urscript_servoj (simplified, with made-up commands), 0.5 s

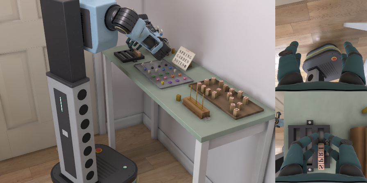R joints 45 11 -61 95 47 -79 86, 453 94 871, 17 43 -89, 94 -35 1, 13, tips 19 -15 131, 19 14 131, -19 15 131, -19 -15 131. L joints 15 48 -102 63 -155 14 45, 145 378 464, 0 0 -100, 87 -49 0, 112, tips 19 66 131, 19 -66 131, -19 -66 131, -19 66 131. Torso joints 695. Base. Camera -978 -1303 1626, 64 61 -47, 69 -73 -1
right: servoj([0.7877, 0.1972, -1.0694, 1.6628, 0.8252, -1.3747, 1.5028])
right: rq_move(226)
right: set_thumb([0.019, -0.015, 0.131])
right: set_index([0.019, 0.014, 0.131])
right: set_middle([-0.019, 0.015, 0.131])
right: set_ring([-0.019, -0.015, 0.131])
left: servoj([0.2670, 0.8412, -1.7843, 1.0948, -2.7094, 0.2521, 0.7800])
left: rq_move(0)
left: set_thumb([0.019, 0.066, 0.131])
left: set_index([0.019, -0.066, 0.131])
left: set_middle([-0.019, -0.066, 0.131])
left: set_ring([-0.019, 0.066, 0.131])
set_torso([0.695])
set_base([0.000, 0.000, 0.0000])

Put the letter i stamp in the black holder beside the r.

right: servoj([0.7834, 0.2002, -1.0711, 1.6634, 0.8223, -1.3713, 1.5017])
right: rq_move(221)
right: set_thumb([0.019, -0.017, 0.131])
right: set_index([0.019, 0.017, 0.131])
right: set_middle([-0.019, 0.010, 0.128])
right: set_ring([-0.019, -0.009, 0.128])
left: servoj([0.2669, 0.8417, -1.7835, 1.0963, -2.7103, 0.2535, 0.7804])
set_base([0.000, 0.000, -0.0001])
